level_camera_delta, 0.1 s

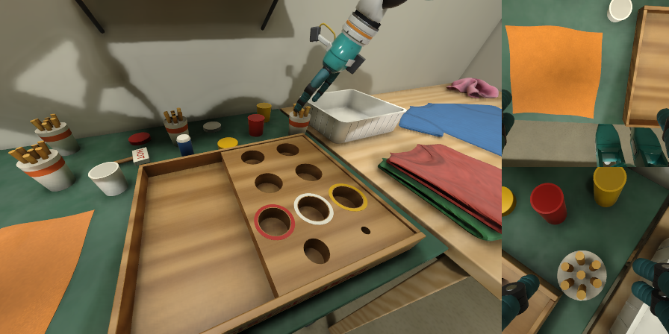R 145 160 461, -37 90 24, 55 0 83, 84, tips 0 -51 145, 12 50 146, -12 50 146. L -297 1 99, 0 100 0, 94 0 34, 126, tips 0 75 145, 12 -74 147, -12 -74 147. Base. Head -20 40. Camera 272, 0 64 76, 100 0 0

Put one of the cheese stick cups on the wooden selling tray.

R506515495498494496497t500502500i500498500m500498500 L500500500 B500500500
